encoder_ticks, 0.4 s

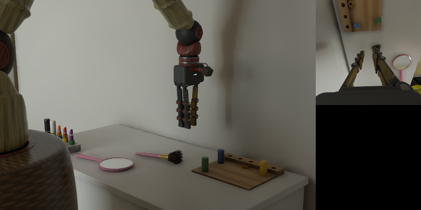R joints -5 31 29 73 0 47 -85, 698 54 136, 0 0 -100, -100 1 0, 28. Torso joints 248. Base. Camera -308 -874 477, 67 71 -21, 73 -69 -1
1996,2403,2375,2873,2046,2582,1086,28,248,0,0,2048

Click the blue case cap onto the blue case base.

2078,2495,2355,2792,2043,2585,995,28,248,0,0,2048
